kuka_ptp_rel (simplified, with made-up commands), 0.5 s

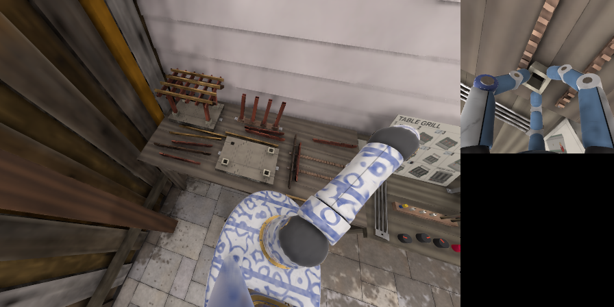R joints 29 67 -17 67 14 55 -42, 480 -363 40, -15 1 -99, 99 -7 -15, 32, tips 0 -20 146, 22 11 147, -24 12 146. Torso joints 577. Base. Camera 3 170 824, 47 14 -87, 29 -96 0

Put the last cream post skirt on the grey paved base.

PTP_REL {A1 -9.27, A2 -10.71, A3 -1.90, A4 15.38, A5 1.49, A6 -3.49, A7 3.51}
GRIP(16.6)
SET_torso({t1 1.2})
